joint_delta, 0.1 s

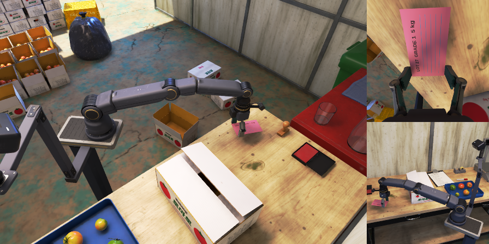R joints -12 73 -8 25 7 82 -11, 716 109 60, 0 0 -100, 33 -94 0, 76. Camera 563 -714 925, -8 69 -72, 99 11 0

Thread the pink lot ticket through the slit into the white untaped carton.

R500501500495500506500497
